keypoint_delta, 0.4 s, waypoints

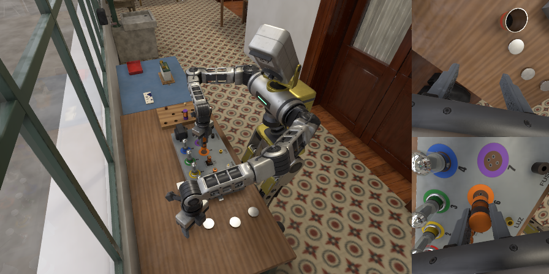R -28 887 903, 0 100 0, 65 0 76, 28. L -57 827 415, 0 100 0, 66 0 75, 68. Base. Camera 1020, -1 69 73, 100 2 0

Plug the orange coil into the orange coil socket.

R500519502518500521481500478 L500500500
